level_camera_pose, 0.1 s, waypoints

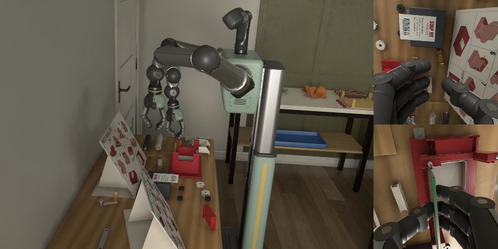R -10 748 1830, 15 99 -2, 99 -15 -3, 0, tips 0 -8 144, 23 7 146, 0 7 146, -23 7 146. L -111 602 1579, 1 100 1, -100 0 3, 14, tips 0 17 145, 23 -15 146, 0 -15 146, -23 -15 146. Base. Camera 909, 2 35 94, 100 -6 0
R497687707515599498599485497000t500500500i500500500m500500500r500500500 L472651645501600501400500503014t500500500i500500500m500500500r500500500 B500500500

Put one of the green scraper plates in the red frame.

R497693708515599499599485497000t500533477i500480490m500480490r500481490 L473650645501600501400500503014t500501500r500499500 B499500500
